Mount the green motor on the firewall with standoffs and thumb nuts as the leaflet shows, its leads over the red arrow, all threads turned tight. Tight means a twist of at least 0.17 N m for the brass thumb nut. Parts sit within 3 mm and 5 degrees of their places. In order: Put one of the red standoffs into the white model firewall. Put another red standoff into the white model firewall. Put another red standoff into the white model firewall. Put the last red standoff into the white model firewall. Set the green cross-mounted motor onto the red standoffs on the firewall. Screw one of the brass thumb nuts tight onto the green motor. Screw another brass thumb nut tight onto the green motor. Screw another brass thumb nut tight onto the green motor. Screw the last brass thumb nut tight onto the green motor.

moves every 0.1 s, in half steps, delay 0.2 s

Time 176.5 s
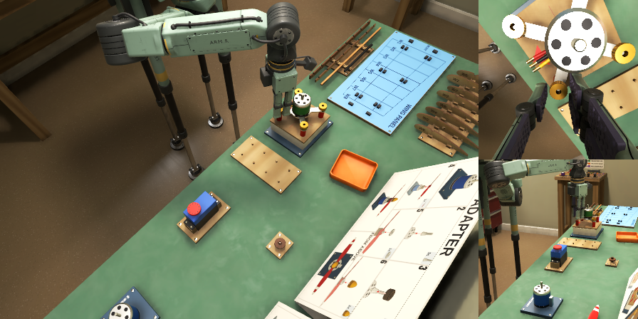C558 R517670398500600500527500404025e427619407

R500500500500388500500e509544479
R502500498500386500500
R500500500500386500500e509524489
R500500500500388500500e503510496
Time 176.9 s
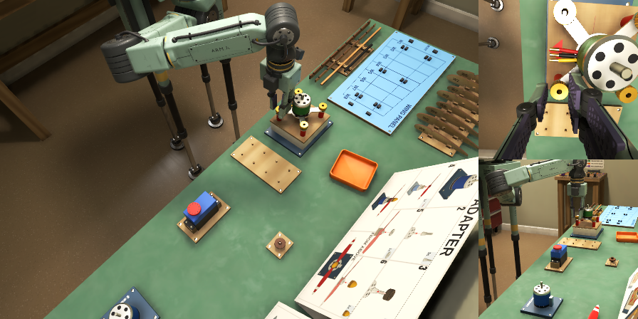C558 R517670398500600500583500445025e428628402

R498500500498386500500e500496502
R500502500498386500500e502500500
R500500500500386500500e500496502
R500500500500388500500e502500500
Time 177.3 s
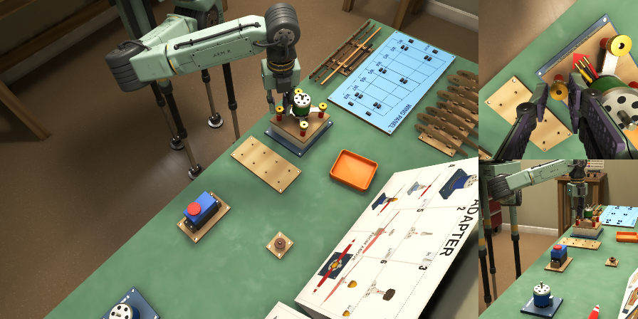C558 R517670398500600500597500523025e429632401

R500500500500388500500e500498500
R500500500500386500500e502502498
R500500500500386500500e502500500
R500500500498386500500e502502500
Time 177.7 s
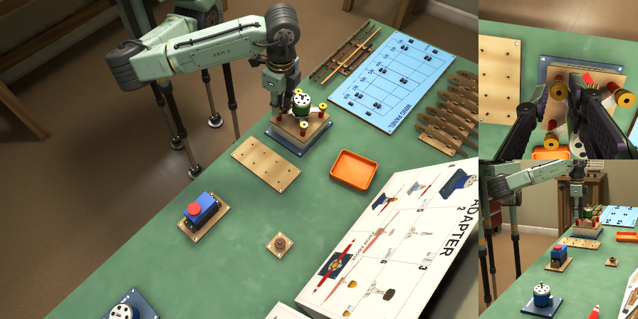C558 R517670398500600500558500581025e429631401

R500500500498390500500e500496502
R502500500500386500500e502504498
R502500500500394500475e502504498
R502500502500434500500
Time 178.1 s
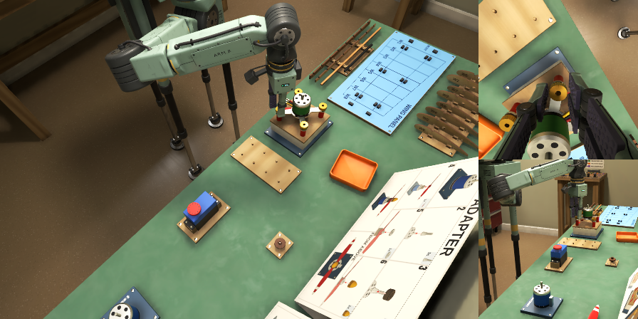C558 R517670398500600500480500598025e429632401

R500500502500484500500e498494502
R500500500500544500500
R500500500500586500500e490460517
R500500500500606500500
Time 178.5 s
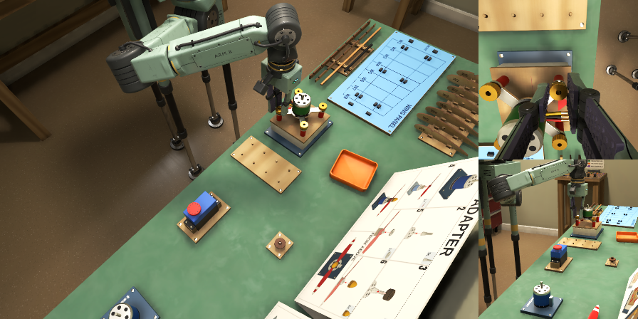C558 R517670398500600500429500570021e430632401

R500500500500610500500
R500500500500610500500e497482508
R500500500500608500500e499490506
R500500500500608500500e500500500
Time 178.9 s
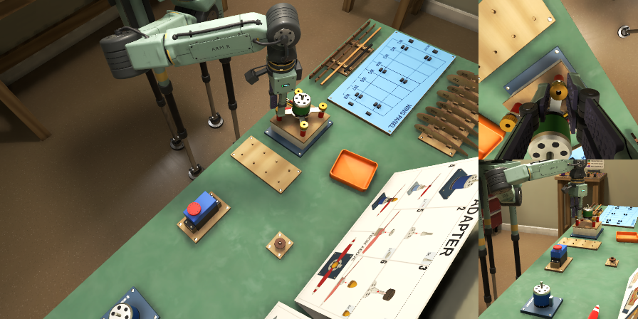C558 R517670398500600500491500600020e428624404

R500500500500610500500
R500500500500610500500e500498500
R500500500500612500500e501508496
R500500500500610500500e500504498
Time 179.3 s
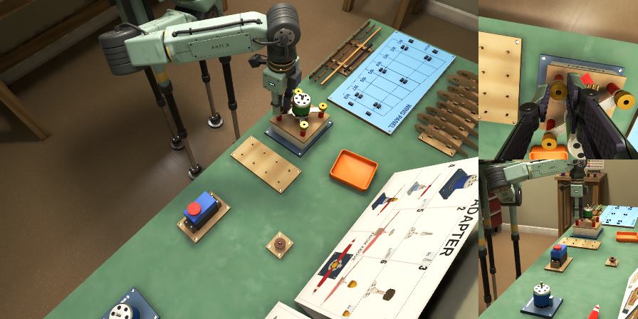C558 R517670398500600500556500583020e428622405

R500500500500604500500e498496502
R500500500500566500500
hold
R500498500500504500500
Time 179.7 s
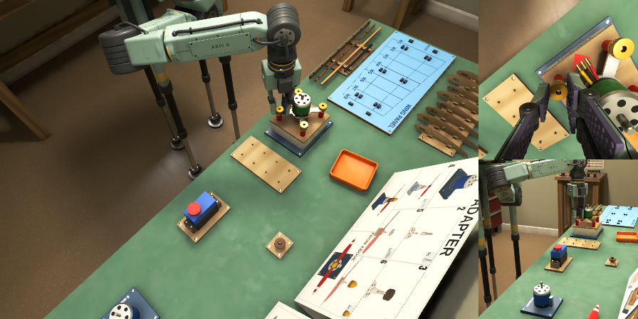C558 R517670398500600500600500509020e428623405

hold
hold
R500498500500510500500
R500498500500518500500
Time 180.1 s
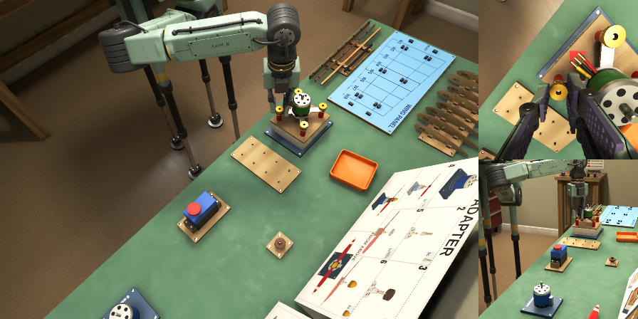C558 R517670398500600500600500499020e428622405

hold
R500498500500504500500
hold
hold
